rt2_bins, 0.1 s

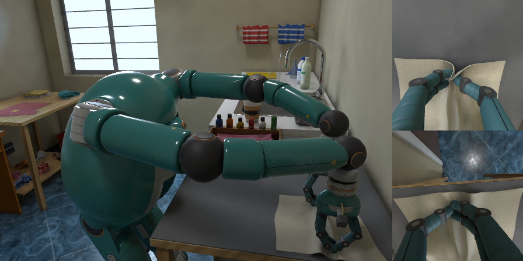R 624 -169 16, -2 0 -100, -99 -10 2, 0, tips 0 -16 143, 12 -6 144, -12 -6 144. L 606 15 16, -2 1 -100, 100 10 -1, 2, tips 0 0 143, 12 -15 145, -12 -24 146. Base. Camera 555 -816 524, -35 87 -35, 93 36 -4

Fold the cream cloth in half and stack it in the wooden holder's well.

0 128 128 130 128 128 128 255 128 128 128 128 128 128 128 128 128 128 128 129 128 128 128 255 128 127 128 128 128 128 128 128 128 128 128 128
